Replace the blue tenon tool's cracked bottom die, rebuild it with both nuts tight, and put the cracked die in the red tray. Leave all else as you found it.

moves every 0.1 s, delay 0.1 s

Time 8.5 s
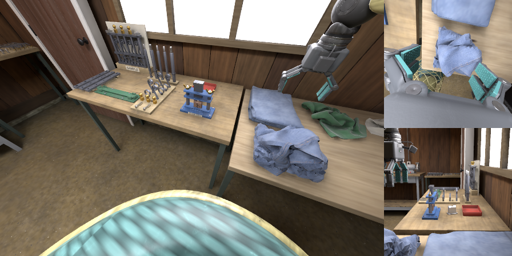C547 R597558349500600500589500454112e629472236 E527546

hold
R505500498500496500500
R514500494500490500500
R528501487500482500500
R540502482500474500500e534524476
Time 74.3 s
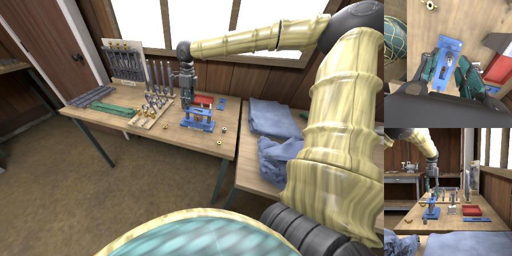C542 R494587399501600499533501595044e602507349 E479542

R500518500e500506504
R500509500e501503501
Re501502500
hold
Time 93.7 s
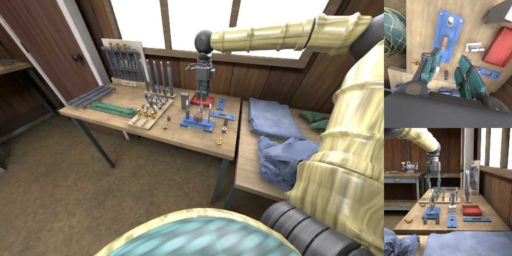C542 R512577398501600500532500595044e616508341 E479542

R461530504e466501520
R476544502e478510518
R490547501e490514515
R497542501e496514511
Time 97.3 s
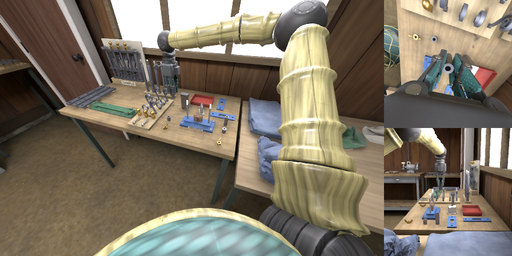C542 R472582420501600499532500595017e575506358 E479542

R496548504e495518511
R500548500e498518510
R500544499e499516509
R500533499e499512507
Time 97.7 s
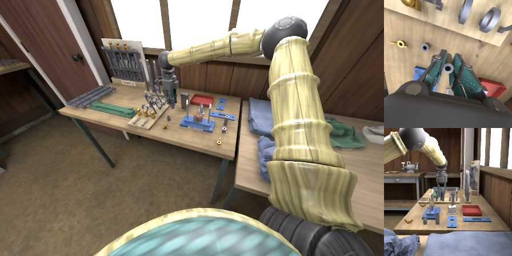C542 R469602422500600500533500595017e570514364 E479542

R500522499e499509505
R500513499
R500509499
hold
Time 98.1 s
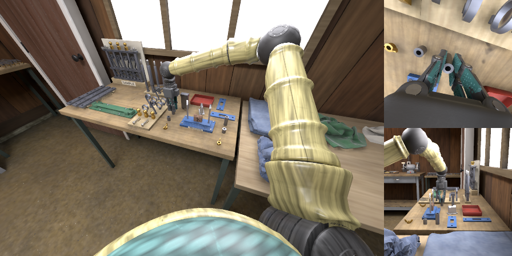C542 R469612422500600500532500595017e570518366 E479542

hold
R500501500500500500521
hold
hold
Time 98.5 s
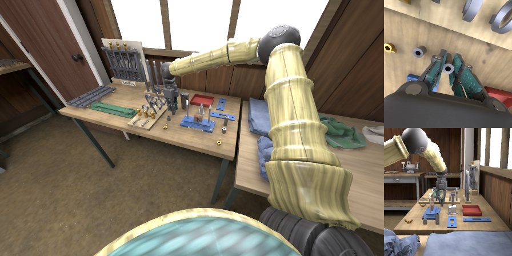C542 R470613422500600500532500595023e570518366 E479542

hold
R500497499
R500487499
R500475500
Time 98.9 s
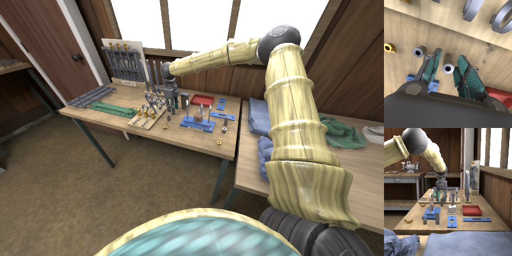C542 R470612422500600500532500595038e570518366 E479542

R499460500e502486493
R500452499e503484491
R503449497e506481488
R509450494e511481487
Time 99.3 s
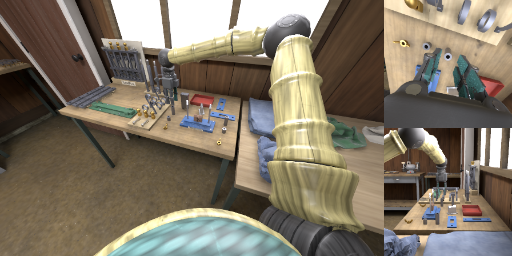C542 R470594422500600500532500595038e571512363 E479542

R521461486e524484485
R533474478e537488483
R541487472e545493482
R544495470499500499530e548497481
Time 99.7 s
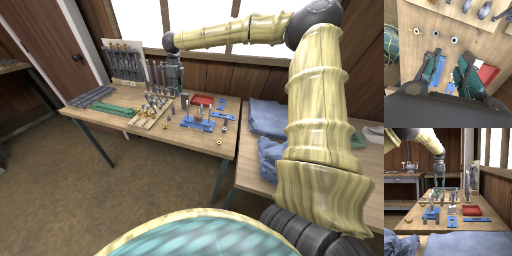C542 R480579415499600501532499595038e581505356 E479542

R544500469e548501481
R543502470e547504480
R541509472e545508481
R538518474e541513484
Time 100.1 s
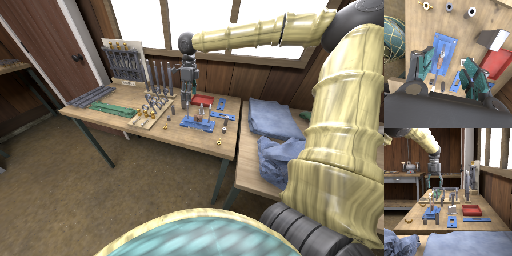C542 R499579402500600501532499595068e602505348 E479542

R527533481e529516493
R515546489e515518503
R505551496e504517509
R501551498e499516511
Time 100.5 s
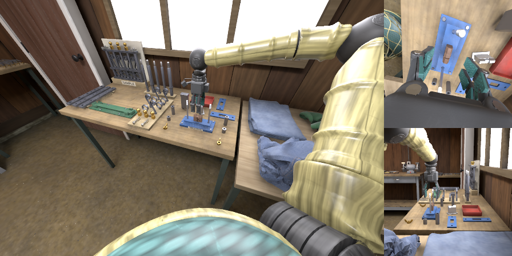C542 R509595395500600500532500595068e615512344 E479542

R500543499e497513510
R500534499e497510508
R499522499e499507505
R499512499
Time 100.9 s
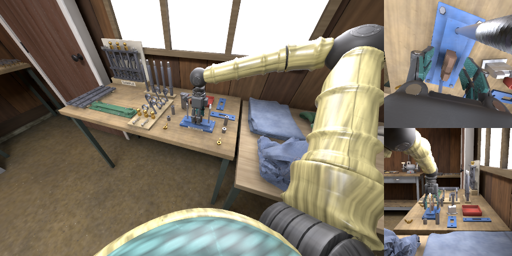C542 R509612395501600500532500595068e614517348 E479542

R500505500
hold
hold
R500499500500500500468
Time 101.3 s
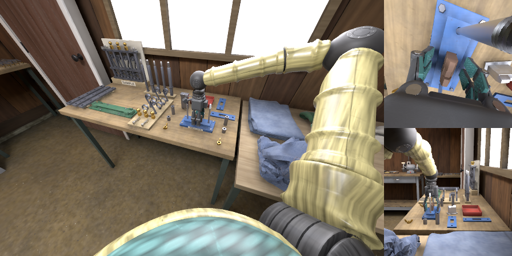C542 R509614395500600500532500595068e614518349 E479542

hold
hold
hold
R499497499
